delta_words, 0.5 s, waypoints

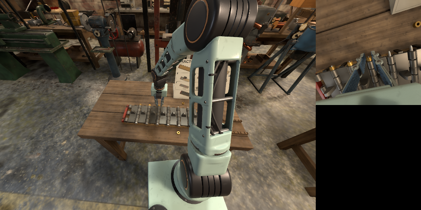R 10 586 500, 1 99 12, 100 0 -8, 22. Base. Camera 640, 0 77 64, 100 0 0

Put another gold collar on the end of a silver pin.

R right 4 up 19 away 3 tipaway 1 cw 2 open 12 B500500500
